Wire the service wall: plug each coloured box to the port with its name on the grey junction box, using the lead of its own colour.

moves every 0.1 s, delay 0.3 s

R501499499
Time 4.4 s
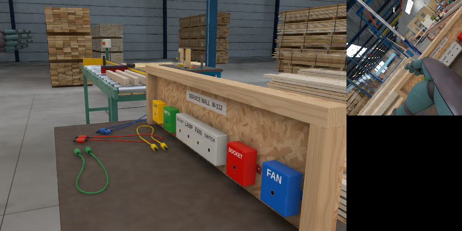C513 R353492546545495589588486455096t515488623i521606624m504606625r487607622l472604602e329426477

hold
Ri501500500r500489501l500498501
Ri502500500m501500500r500458494l502476507
R500500498i502500500m502500500r502437467l506446496
Rm502500500r503450448l507439468
Rl505462455
Rl501489465
Rl500500486
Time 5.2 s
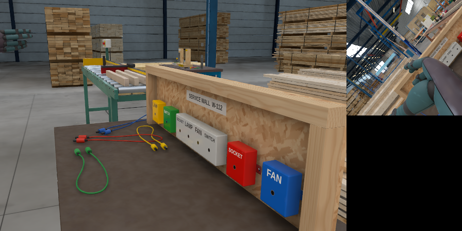C513 R353492546545495589588486455096t515488623i523605624m505606625r488562613l474576609e329425477

Rr500501495l501500495
R501501499l501501497
R501507499l500501497e500509501
R501516499r500500499l500501499e500517501
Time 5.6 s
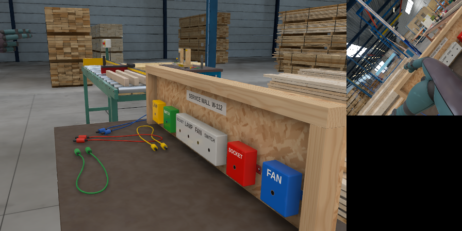C513 R353492546545495589588486455096t515488623i523606624m506606625r490540570l478538563e329426477

R500524499e500526502
R500530499e499530504
R500529499e499530503
R501529499e499529502
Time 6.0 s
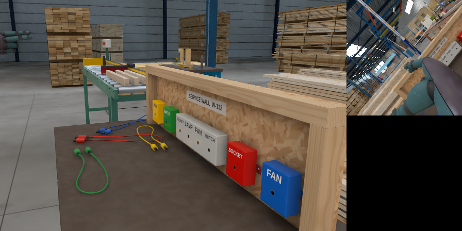C513 R353495546545495589588486455096t515488623i523606624m506606625r490540566l479539560e329428478

R501526499e500527500
R501526498e500527500
R500526498e500527501
R500524499e500526500
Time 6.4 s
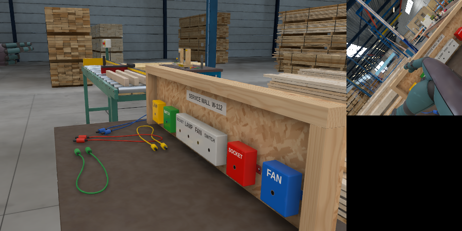C513 R353506546545495589588486455096t515488623i523606624m506606625r490540566l479539560e328440479

R500524499e500526500
R501520499e501523497
R501514499e501517497
hold
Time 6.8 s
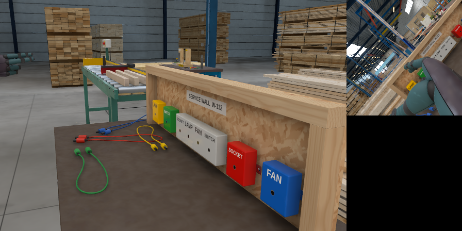C513 R353514546545495589588486455096t515488623i523606624m506606625r490540566l479539560e328447479

hold
hold
hold
B500502500
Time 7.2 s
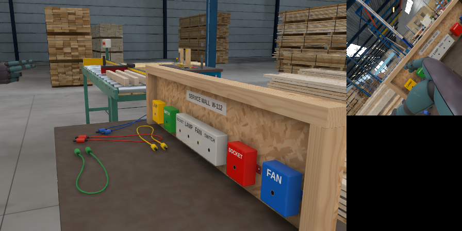C513 R353520546545495589588486455096t515488623i523606624m506606625r490540566l479539560e329453477

B499507500
R500500499 B498515500
B496523500
B495531500
B495539500
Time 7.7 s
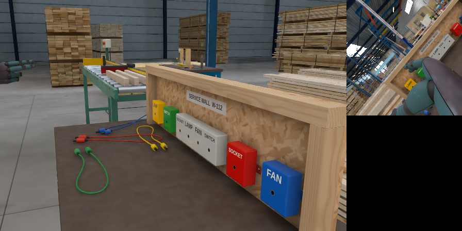C513 R353520548545495589588487455096t515488623i523606624m506606625r490540566l479539560e328453480

B494545500
B493550500
B492555500
B492559500
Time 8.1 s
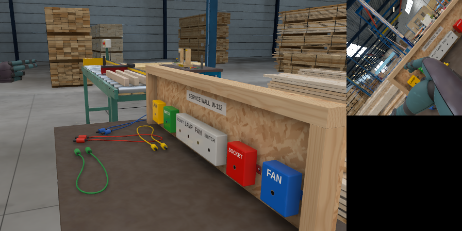C513 R350520559545495589588486455096t515488623i523606624m506606625r490540566l479539560e326453491

B491562500
B491564500
B491565500
B491565500
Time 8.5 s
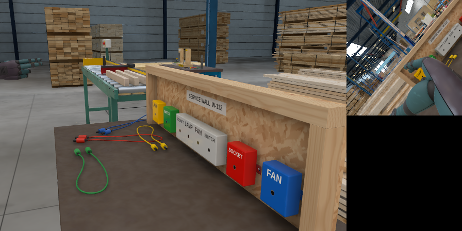C513 R346520582545495589588486455096t515488623i523606624m506606625r490540566l479539560e322453513

B491564500
B491561501
B491558501
B492554500
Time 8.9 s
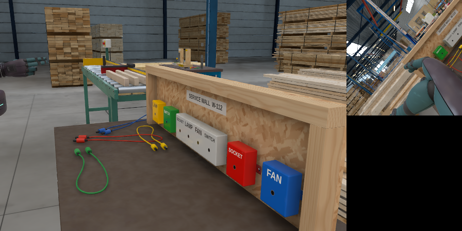C513 R341520609545495589588486455096t515488623i523606624m506606625r490540566l479539560e317453540

B493550500
B494544500
B495538500
B496530500
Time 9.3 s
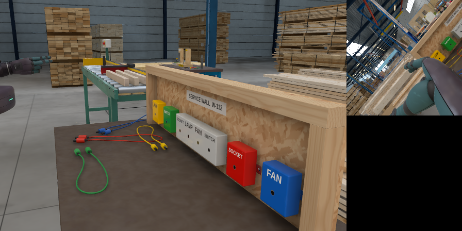C513 R336520636545495589588486455096t515488623i523606624m506606625r490540566l479539560e311453570

B496523500
B497515500
hold
hold
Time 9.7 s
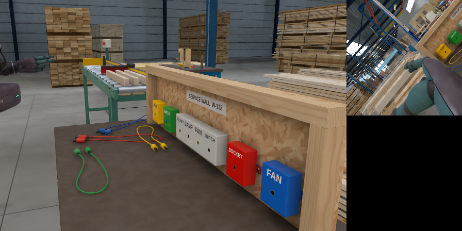C513 R333520650545495589588486455096t515488623i523606624m506606625r490540566l479539560e309453581

hold
hold
hold
hold
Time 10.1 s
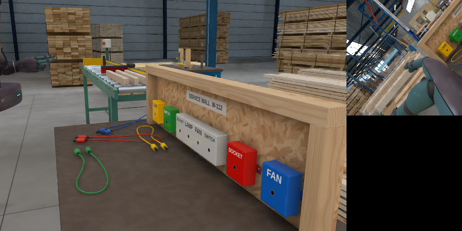C513 R332520653545495589588486455096t515488623i523606624m506606625r490540566l479539560e308453585

hold
hold
R517504498499500500500t500509501i500488501m500491500
R534510497498500501500t500512501i500485501m500488500
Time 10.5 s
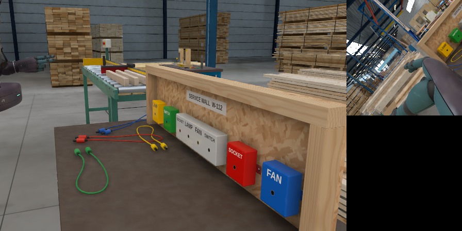C513 R332520654545495589588486455096t515488623i523606624m506606625r490540566l479539560e308453585

R552515494495500502500t500513501i501487500m500488500
R559517491492500503500t500512500i501489500m500488500
R563518488489500504500t500513500i500488500m500488500
R563519485488500505500t500512500i500488500m500488500
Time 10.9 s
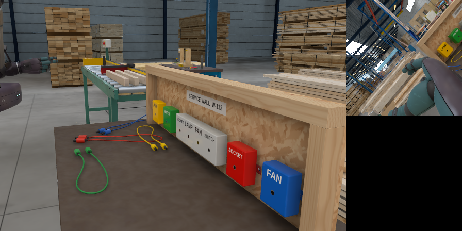C513 R339522654545496589588486455082t515498624i523592625m506597625r490540566l479539560e310453586

R562520483488500505500t500512500i500488500m500488500e527493495
R561520480488501505500t500510500i500495500m500488500e526494495
R560520478488501505500t500508500i500495500m500495500e526495495
R560520475488501505500t500502500i500498500m500496500e527495494
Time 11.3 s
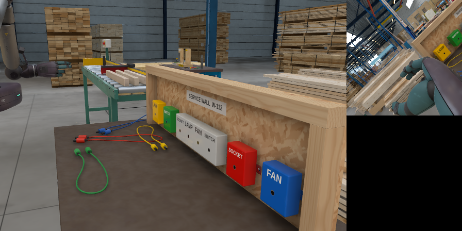C513 R360529650545509589589485457053t515512624i524578625m506582625r490540566l479539560e320451585

R559520473488500505500t500499500i500499500m500499500
R558520471488500505500t500504499i500497499m500496499r500500499l500500499
R556520469488500504500t500500499i500499500m500499500r500499500
R555521467488501504500t500504500i500498500m500498500r500500499
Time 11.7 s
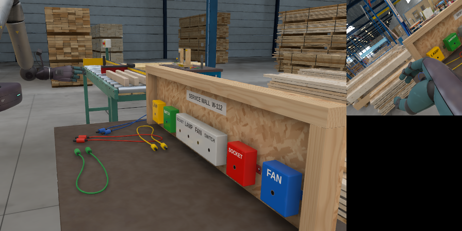C513 R381537643544524586590484458037t515520624i524572625m506573625r490540566l479539560e329449583

R553521465488501505500t500500501i500501500m500501500r499500500
R553521464488500505500i500501500
R552521462488500505500t500499500l500500501
R551521460488500505500e528504493
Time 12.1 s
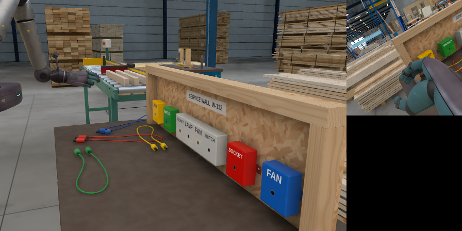C513 R403546631543540581590483461033t515523624i524570625m506571625r490540566l479539559e341449581

R549521459488501505500r501500500
R548521458488501505500
R546521457488500505500
R546521456488500505500
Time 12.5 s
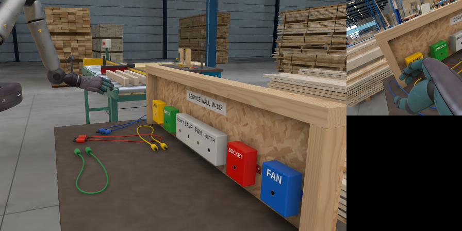C513 R418553620540552576591483463035t515522624i524571625m506572625r489540566l478539560e350449579

R545521455488500505500
R544521454488501505500
R542521454488501505500
R541521453488500505500e530513487
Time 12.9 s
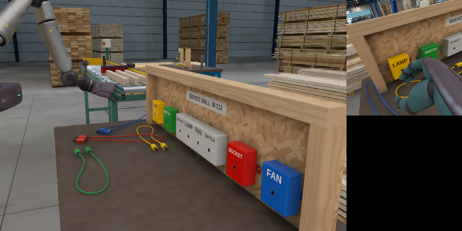C513 R435561605537564567592483465035t515522624i524571625m506572625r490540566l479539560e360452575

R540521452489500505500
R539522450489500505500
R537522450490501505500
R535522451490501504500
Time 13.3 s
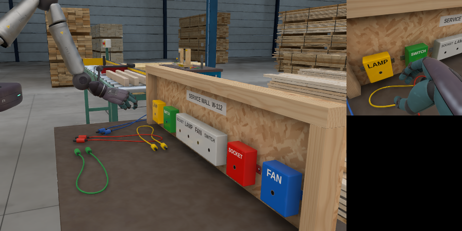C513 R450569589532575557593484468035t515522624i524571625m506572625r490540566l479539560e371455570

R530519457493500503500
R523515465496500502500
R514509478
hold
